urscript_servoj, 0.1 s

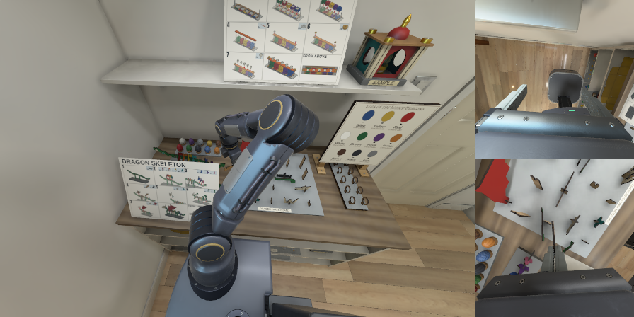R joints -13 -30 -83 114 -50 58 -83, 29 -557 169, -10 -4 -99, -54 84 2, 3. L joints -15 12 2 98 -20 77 23, 409 176 323, 0 0 -100, 0 -100 0, 110. Torso joints 531. Base. Head -86 49. Camera -24 -78 761, 5 -65 -76, -100 -7 0
servoj([-0.2241, -0.5158, -1.4478, 1.9815, -0.8750, 1.0088, -1.4472]) # right
rq_move(248) # right
servoj([-0.2628, 0.2156, 0.0426, 1.7118, -0.3523, 1.3389, 0.4084]) # left
rq_move(0) # left
set_torso([0.531])
set_base([0.000, 0.000, 0.0000])
set_head([-1.4986, 0.8635])

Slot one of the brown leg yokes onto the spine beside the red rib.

servoj([-0.3717, -0.4836, -1.4535, 1.9453, -0.8591, 1.0349, -1.4652]) # right
rq_move(255) # right
set_base([0.000, 0.000, 0.0001])
set_head([-1.4972, 0.8632])
